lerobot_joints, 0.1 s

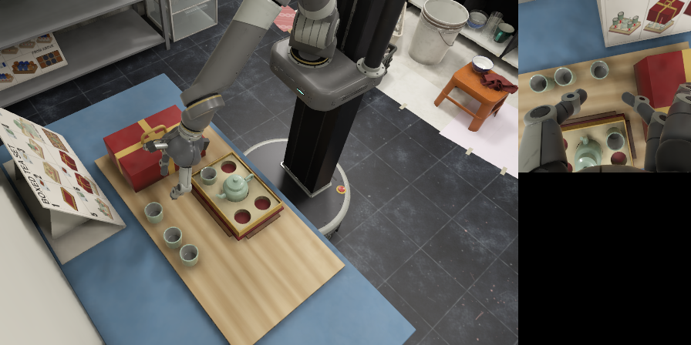R joints -32 29 -19 111 -5 23 110, 649 125 967, 38 -4 -92, -18 -98 -3, 61, tips 0 -43 176, 30 123 159, 0 41 178, -30 125 157. Torso joints 785. Camera 890 738 1909, -40 -43 -81, -80 59 8
{"j1.pos": -31.8, "j2.pos": 29.1, "j3.pos": -19.1, "j4.pos": 111.5, "j5.pos": -4.7, "j6.pos": 23.0, "j7.pos": 110.5, "grip.pos": 40, "thumb_x.pos": 0.0, "thumb_y.pos": -43.3, "thumb_z.pos": 175.6, "index_x.pos": 30.3, "index_y.pos": 122.5, "index_z.pos": 159.0, "middle_x.pos": 0.0, "middle_y.pos": 41.1, "middle_z.pos": 177.6, "ring_x.pos": -30.3, "ring_y.pos": 124.6, "ring_z.pos": 157.2, "t1.pos": 785.1}

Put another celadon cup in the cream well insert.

{"j1.pos": -37.3, "j2.pos": 32.9, "j3.pos": -25.0, "j4.pos": 106.3, "j5.pos": -5.2, "j6.pos": 29.4, "j7.pos": 118.2, "grip.pos": 41, "thumb_x.pos": 0.0, "thumb_y.pos": -43.4, "thumb_z.pos": 175.7, "index_x.pos": 30.3, "index_y.pos": 125.6, "index_z.pos": 156.7, "middle_x.pos": 0.0, "middle_y.pos": 41.4, "middle_z.pos": 177.6, "ring_x.pos": -30.3, "ring_y.pos": 124.6, "ring_z.pos": 157.3, "t1.pos": 785.1}
